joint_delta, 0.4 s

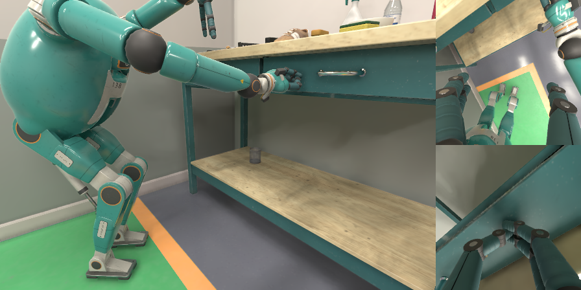R joints 85 48 -65 65 71 19 -53, 790 -87 568, 79 60 6, -52 63 57, 0, tips 0 0 142, 12 -2 143, -12 -2 144. L joints 144 26 -80 73 -75 104 -3, 492 -68 724, 12 19 -97, 16 -97 -17, 126, tips 0 76 146, 12 -74 146, -12 -74 147. Torso joints 336. Camera 525 -943 599, -2 95 -30, 100 1 -3

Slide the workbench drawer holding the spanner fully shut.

R455529546564522485447500t500520486i500484491m500483490 L501500500500500500501500t500500499i500500500m500500500
